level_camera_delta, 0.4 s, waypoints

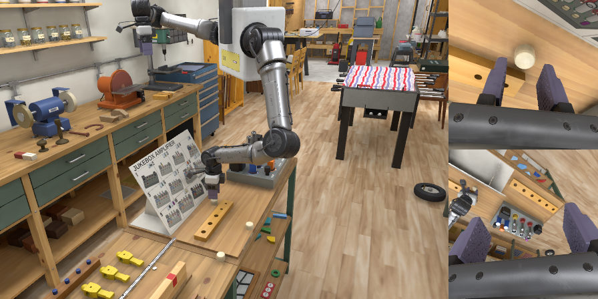R -346 180 1490, 0 100 0, -36 0 93, 94. L -61 741 1211, 0 100 0, 16 1 99, 40. Base. Camera 808, -1 41 91, 100 2 0

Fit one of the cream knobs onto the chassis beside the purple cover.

R500500500 L499538502501500500500 B500500500
